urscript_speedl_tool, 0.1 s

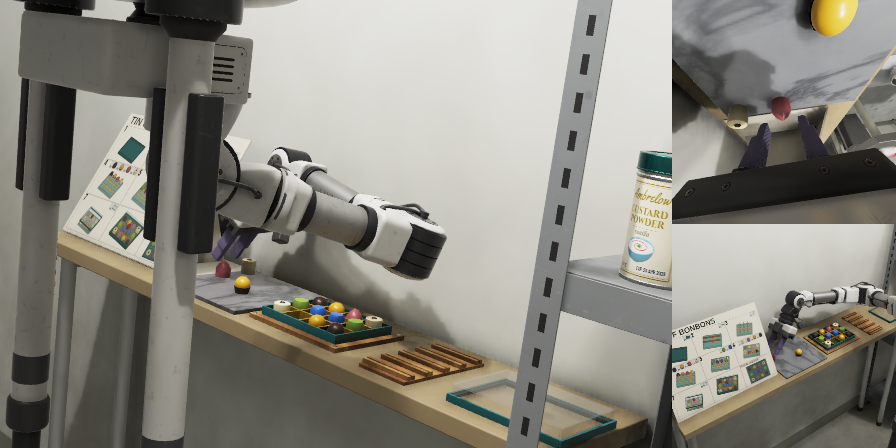R -160 383 1757, -45 82 35, -61 0 -79, 39. Camera 440, 2 17 99, 99 -12 0

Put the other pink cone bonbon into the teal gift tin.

speedl(in_tool([0.045, 0.003, 0.063, 0.00, 0.00, 0.00]), a=5)
rq_move(165)
